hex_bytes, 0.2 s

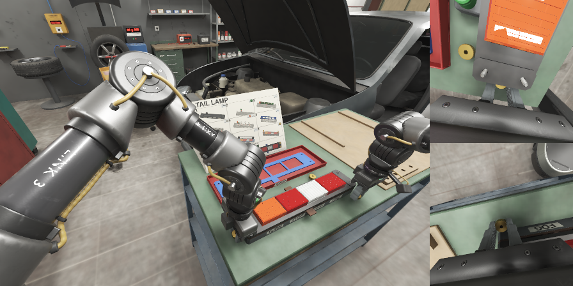R 515 537 417, -1 100 0, -91 -1 -42, 23. L 63 541 279, 0 100 0, 42 0 -91, 23. Base. Camera 555, 0 59 81, 100 0 0

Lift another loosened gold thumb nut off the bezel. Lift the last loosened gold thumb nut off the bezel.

7FE802811800800800FFF800800800800800800FFF800800800
